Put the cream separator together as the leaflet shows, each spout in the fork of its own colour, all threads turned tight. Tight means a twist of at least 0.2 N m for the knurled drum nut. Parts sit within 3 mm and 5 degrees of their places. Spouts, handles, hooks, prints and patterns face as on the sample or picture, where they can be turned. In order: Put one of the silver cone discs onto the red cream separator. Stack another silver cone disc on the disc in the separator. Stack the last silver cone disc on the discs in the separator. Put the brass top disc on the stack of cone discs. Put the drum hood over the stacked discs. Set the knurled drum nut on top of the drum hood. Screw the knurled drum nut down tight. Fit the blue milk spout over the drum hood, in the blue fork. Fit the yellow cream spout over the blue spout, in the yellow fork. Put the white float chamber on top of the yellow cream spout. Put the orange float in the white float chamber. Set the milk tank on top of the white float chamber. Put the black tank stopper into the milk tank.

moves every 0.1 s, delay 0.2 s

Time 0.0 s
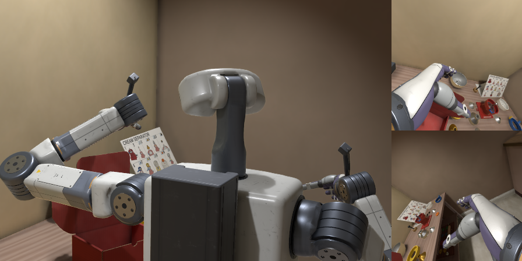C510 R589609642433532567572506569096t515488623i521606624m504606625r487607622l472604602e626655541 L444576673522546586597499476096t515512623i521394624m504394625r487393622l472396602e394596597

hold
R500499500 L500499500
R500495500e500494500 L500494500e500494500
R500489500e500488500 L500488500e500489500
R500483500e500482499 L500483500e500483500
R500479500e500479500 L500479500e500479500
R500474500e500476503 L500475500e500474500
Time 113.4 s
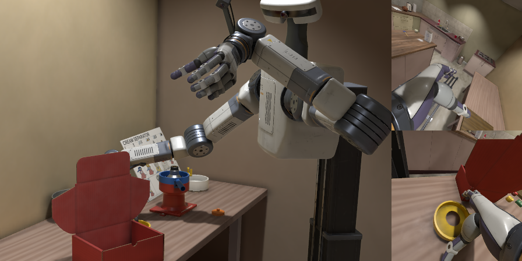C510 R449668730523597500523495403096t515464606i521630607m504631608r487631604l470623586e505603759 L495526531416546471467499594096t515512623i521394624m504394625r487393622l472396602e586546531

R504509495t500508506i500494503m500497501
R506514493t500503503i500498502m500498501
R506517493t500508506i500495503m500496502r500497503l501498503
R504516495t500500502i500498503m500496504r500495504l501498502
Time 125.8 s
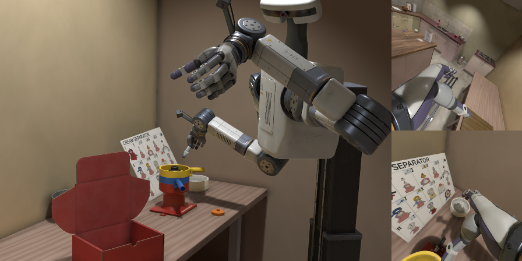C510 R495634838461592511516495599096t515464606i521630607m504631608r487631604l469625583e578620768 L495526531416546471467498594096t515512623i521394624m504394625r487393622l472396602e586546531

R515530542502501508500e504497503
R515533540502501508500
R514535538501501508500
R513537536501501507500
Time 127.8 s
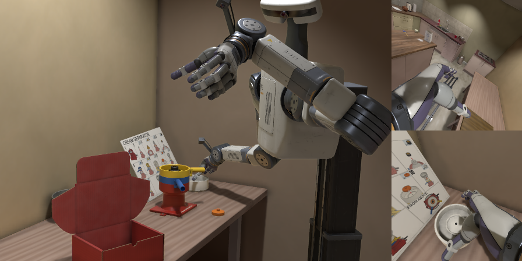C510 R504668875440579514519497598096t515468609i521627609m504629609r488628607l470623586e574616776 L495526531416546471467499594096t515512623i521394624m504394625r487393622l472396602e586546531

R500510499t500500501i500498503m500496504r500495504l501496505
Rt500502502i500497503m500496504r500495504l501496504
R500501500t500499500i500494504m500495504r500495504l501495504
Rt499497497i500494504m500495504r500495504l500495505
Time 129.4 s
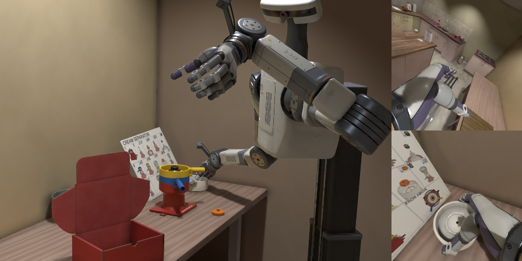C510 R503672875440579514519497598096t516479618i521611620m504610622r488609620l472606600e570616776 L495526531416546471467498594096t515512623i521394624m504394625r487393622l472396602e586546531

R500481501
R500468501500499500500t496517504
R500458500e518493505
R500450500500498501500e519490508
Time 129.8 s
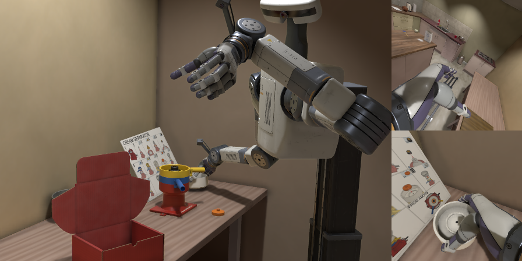C510 R503667876440579514519497598096t518482620i521612621m504611624r487609620l472603603e572616776 L495526531416546471467499594096t515512623i521394624m504394625r487393622l472396602e586546531

R500447500499497501500t495515503i499478506r501495502e518488509
R500445500e515487511
R499445500500498500500
R499445499500497500500t494514503m501486502r502492502
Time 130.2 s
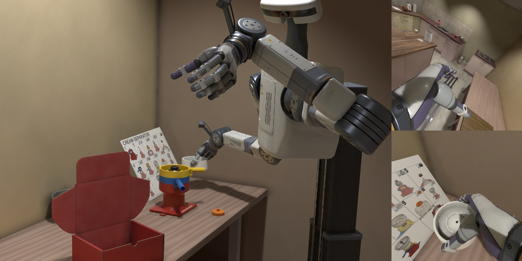C510 R503646876439578511516498599096t517482620i521613621m504611624r487609620l472603603e579612779 L495526531416546471467499594096t515512623i521394624m504394625r487393622l472396602e586546531

R497451491500497500500
R493461476500497500500
R489475462500498500500
R485486453500498500500t495513503e509509485
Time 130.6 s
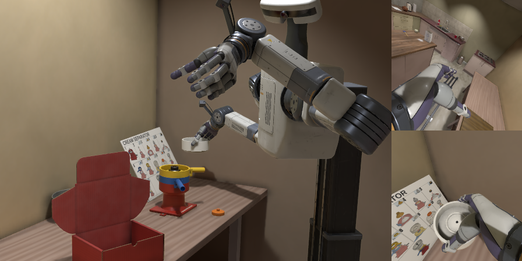C510 R502623871439579509512498599096t516481620i522612621m504611624r488609621l472603603e584607783 L495526531416546471467499594096t515512623i521394624m504394625r487393622l472396602e586546531

R483496448500498500500
R484503448500497500500
R484507448
R483507448499497500500t495512503i499477506r501491502e502514478
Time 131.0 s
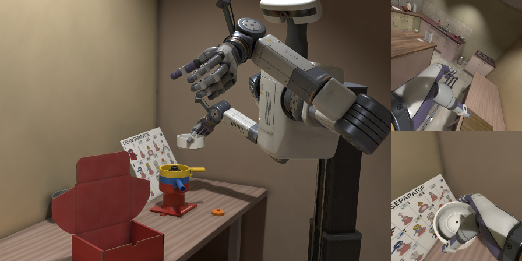C510 R497619853439579508510497599096t515481620i522612621m504611624r488609621l472603603e586611778 L495526531416546471467499594096t515512623i521394624m504394625r487393622l472396602e586546531

R483506448499497500500e501512479
R484506449500497500500e500512479
R484507449500497500500t496512503e498513478
R484507448e496513477
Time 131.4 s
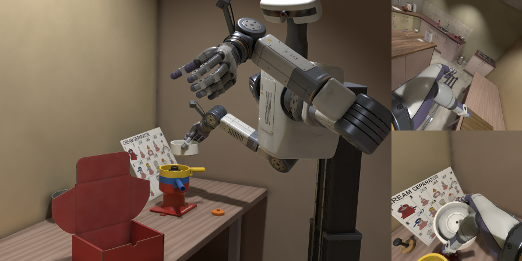C510 R490622829439579506506497600096t515480619i522611621m504611624r488608621l472603603e587618766 L495526531416546471467499594096t515512623i521394624m504394625r487393622l472396602e586546531

R484506450499498500500e495511478
R485506453499498500500e494510479
R487505460500498500500
R491503472500498500500
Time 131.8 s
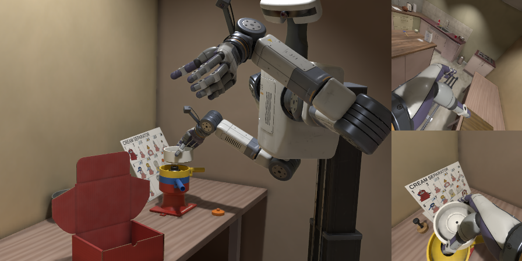C510 R484625807438579504504498600096t515480619i522611621m504611624r488608621l472602603e585623756 L495526531416546471467499594096t515512623i521394624m504394625r487393622l472396602e586546531

R495502483
R498501493
Rt497512503i498477506r501491503
hold
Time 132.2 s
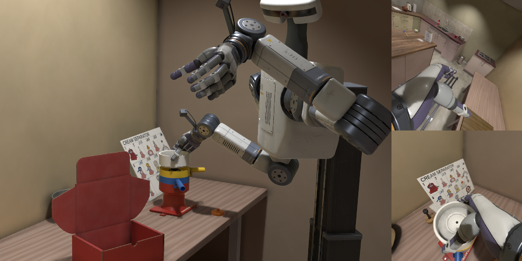C510 R482626799438579503502497600096t515480619i522611621m504611624r488608621l472602603e584625752 L495526531416546471467499594096t515512623i521394624m504394625r487393622l472396602e586546531

hold
Rr501489503
R501502501501500501500e506498502
R503504502501500502500e511496502
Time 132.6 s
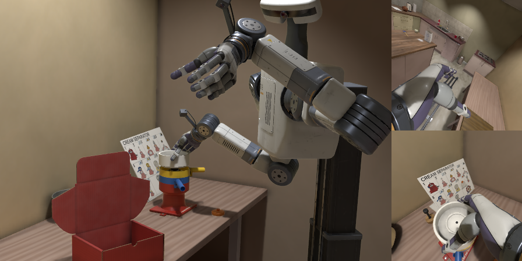C510 R482626799438579503502498600096t516479619i522611622m504610624r487608621l472602603e584625752 L495526531416546471467499594096t515512623i521394624m504394625r487393622l472396602e586546531

R504505503501500502500e512496501
R502505502501500502500e509497501
R501506501e507497502
R500505500e505497502
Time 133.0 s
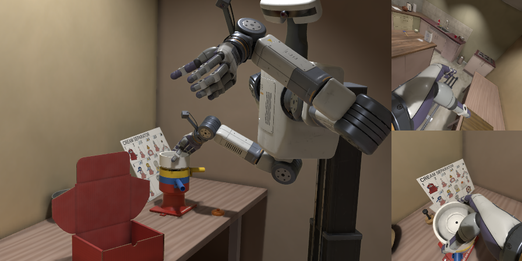C510 R483627800436577504502496600096t516479619i521611622m504610624r487608622l472602603e587624753 L495526531416546471467499594096t515512623i521394624m504394625r487393622l472396602e586546531

R500505500e504498502
R500506500e503499501
R500506500r502489503
R500504500
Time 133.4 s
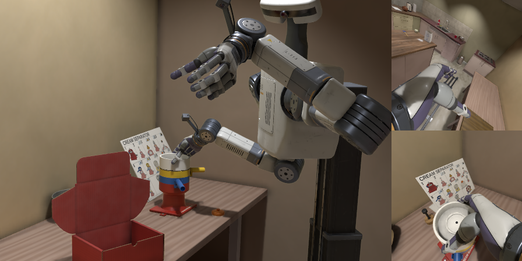C510 R483630800436577504502496600096t516479619i521611622m504610624r487607622l472602603e589623754 L495526531416546471467499594096t515512623i521394624m504394625r487393622l472396602e586546531

R500503500
hold
R500500500500500500500
hold
Ri498476506r502488502
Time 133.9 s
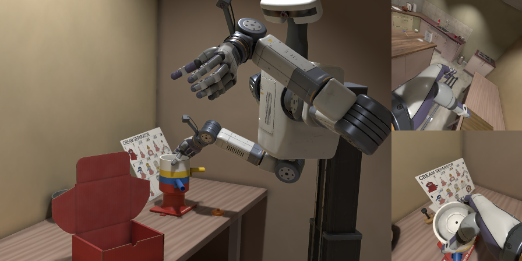C510 R483630800436577505502495600096t517479619i522611622m504610624r488608622l472602603e590623753 L495526531416546471467498594096t515512623i521394624m504394625r487393622l472396602e586546531

hold
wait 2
R499501500499500500500t496512504i498481505m501490502r501491502
Rt497504501i499493502m500496500r501497501
Rt500499499i500501499m500501499r500501500l500501500
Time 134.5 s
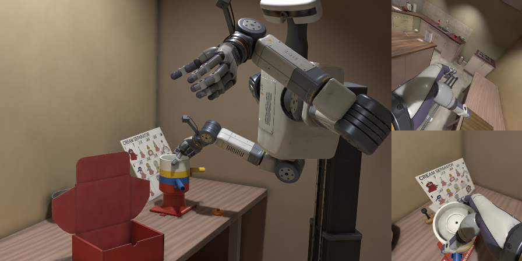C510 R483630800436577505502495600096t517479619i522611622m504610624r488607622l472602603e590623753 L495526531416546471467498594096t515512623i521394624m504394625r487393622l472396602e586546531

Rt500498498i500503498m500503498r500503498l500502499
Rt499496497i500505497m500505497r500504497l500504497
Rt501491493i499512491m500516488r500517488l499517487
Rt500487486i499515488m500512490r500519486l498519483
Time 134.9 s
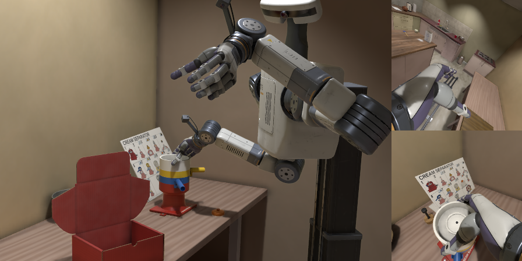C510 R482631800436577504502496600096t517476617i522613620m504612623r488610620l472603603e589623753 L495526531416546471467499594096t515512623i521394624m504394625r487393622l472396602e586546531

Rt498491489i499510491m500510491r500513490
Rt498497496i500504497
hold
Rt500501502m500501500
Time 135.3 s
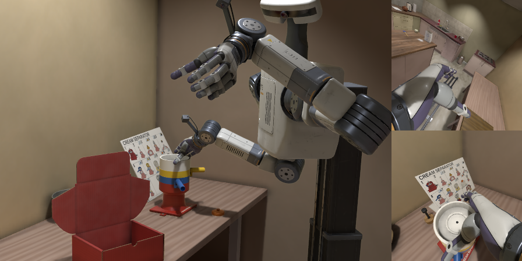C510 R482630800436577504502496600096t515464606i521627609m504626611r488628607l471620589e589623753 L495526531416546471467499594096t515512623i521394624m504394625r487393622l472396602e586546531

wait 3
R501499500
R504494500
R507487500
R514477498t500502501
R521472496500501499500
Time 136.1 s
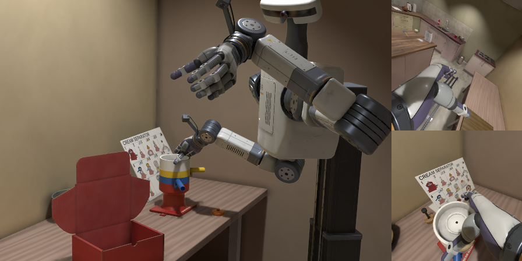C510 R483629800436577504502496600096t515465608i521627610m504628611r488628607l471620589e590623754 L495526531416546471467499594096t515512623i521394624m504394625r487393622l472396602e586546531

R532484496499504496500t500501501e519491500
R539504496498508493500e531483504
R540522493498509492500e539476506
R537532489498509492500e538476502
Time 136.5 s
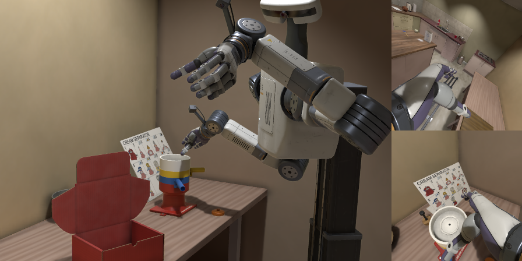C510 R492621799438578506504496600096t515467609i521627610m504628611r488628607l471620589e595620754 L495526531416546471467499594096t515512623i521394624m504394625r487393622l472396602e586546531

R534536485497508493500e534475502
R533536481497507493500e530476501
R531538482497507493500e524478503
R529540484497508493500e516483504
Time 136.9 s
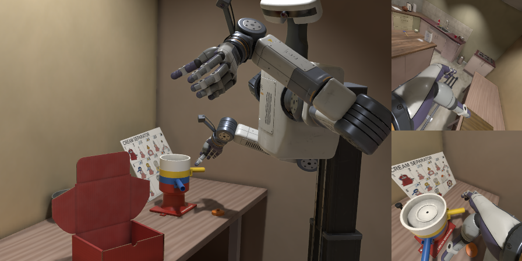C510 R510635794449585511518498598096t515466609i521627610m504628611r488628607l471620589e613608756 L495526531416546471467499594096t515512623i521394624m504394625r487393622l472396602e587546531

R526543488497508493500e508489504
R523547491497508493500e503499496
R519546493496508493500e498504497
R516541493496507494500e495503504
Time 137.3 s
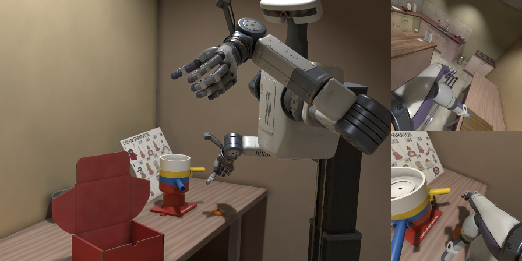C510 R522652788459590513529500596096t515466609i521627610m504628611r488628607l471620589e618604756 L495526531416546471467498594096t515512623i521394624m504394625r487393622l472396602e586546531

R512531495498505495500e495503505
R508521497499503496500
R504510498499502498500
hold
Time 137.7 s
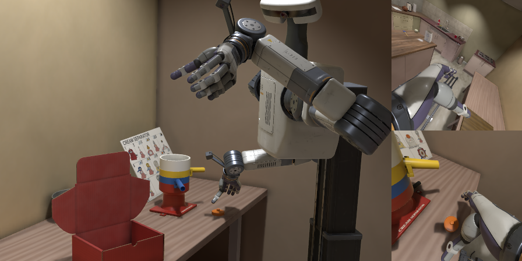C510 R529667786467593513537501593096t515466609i521627610m504628611r488628607l471620589e616605757 L495526531416546471467499594096t515512623i521394624m504394625r487393622l472396602e586546531

R500500500
hold
hold
Ri499499501m500499500
